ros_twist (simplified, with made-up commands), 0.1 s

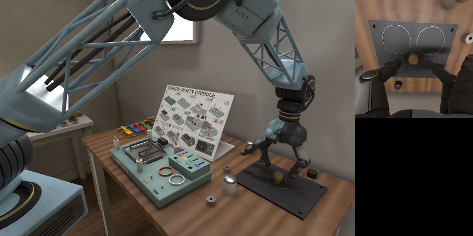R 586 -563 74, 1 2 -100, 49 87 2, 61, tips 0 -44 176, 30 123 158, 0 40 178, -30 125 157. Base. Camera -105 -478 484, 87 36 -34, 38 -93 -3

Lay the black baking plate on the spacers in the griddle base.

twist: {linear: {x: 0.002, y: -0.002, z: -0.075}, angular: {x: 0.00, y: 0.00, z: 0.00}}
gripper: {position: 0.040}
thumb: {thumb_x: 0.000, thumb_y: 0.032, thumb_z: 0.000}
index: {index_x: 0.000, index_y: 0.000, index_z: 0.000}
middle: {middle_x: 0.000, middle_y: -0.036, middle_z: 0.000}
ring: {ring_x: 0.000, ring_y: 0.000, ring_z: 0.000}
cmd_vel: {linear: {x: 0.000, y: 0.000}, angular: {z: 0.00}}
